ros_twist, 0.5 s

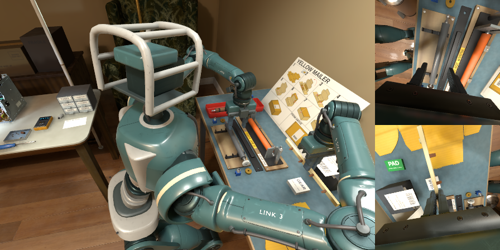R 445 -238 157, 0 -1 -100, -98 21 -1, 7. L 373 60 113, 0 0 -100, 98 -21 0, 50. Base. Camera -46 -460 679, 26 71 -66, 93 -37 -3

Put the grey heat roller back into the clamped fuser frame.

right_twist: {linear: {x: 0.000, y: 0.000, z: 0.000}, angular: {x: 0.00, y: 0.00, z: 0.00}}
right_gripper: {position: 0.000}
left_twist: {linear: {x: 0.000, y: 0.000, z: -0.103}, angular: {x: 0.00, y: -0.01, z: 0.00}}
left_gripper: {position: 0.033}
cmd_vel: {linear: {x: 0.000, y: 0.000}, angular: {z: 0.000}}
